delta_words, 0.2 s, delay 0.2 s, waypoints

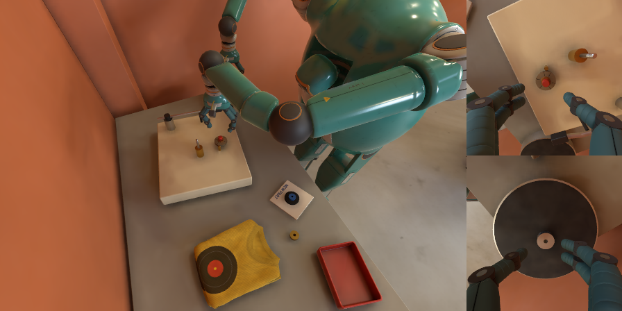R -42 614 966, 0 100 1, -99 0 16, 52, tips 0 -35 145, 12 34 147, -12 34 147. L -76 562 594, 0 100 1, -98 0 18, 60, tips 0 39 145, 12 -38 146, -12 -38 146. Base. Camera 1447, -4 78 63, 100 5 0

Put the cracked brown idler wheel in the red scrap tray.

R right 0 tipaway 0 open 71t500461501i500537500m500537500 L right 1 tipaway 0 open 1t500500500i500500500m500499500 B500500500
